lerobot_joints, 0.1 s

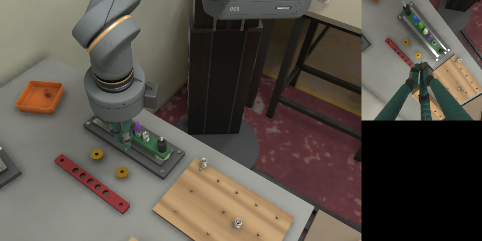R joints 35 -7 41 91 -25 62 -92, 516 -300 171, -12 -6 -99, -79 61 6, 11. Torso joints 840. Base. Camera 940 -192 737, -64 2 -77, 3 100 0
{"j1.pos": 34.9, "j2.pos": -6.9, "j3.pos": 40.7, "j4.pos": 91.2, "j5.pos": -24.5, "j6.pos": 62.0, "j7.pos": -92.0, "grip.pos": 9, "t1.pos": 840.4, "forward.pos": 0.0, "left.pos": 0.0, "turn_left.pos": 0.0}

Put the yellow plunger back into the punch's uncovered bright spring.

{"j1.pos": 37.4, "j2.pos": -7.5, "j3.pos": 31.9, "j4.pos": 106.8, "j5.pos": -18.4, "j6.pos": 51.8, "j7.pos": -92.3, "grip.pos": 5, "t1.pos": 840.3, "forward.pos": 0.1, "left.pos": 0.1, "turn_left.pos": 0.0}
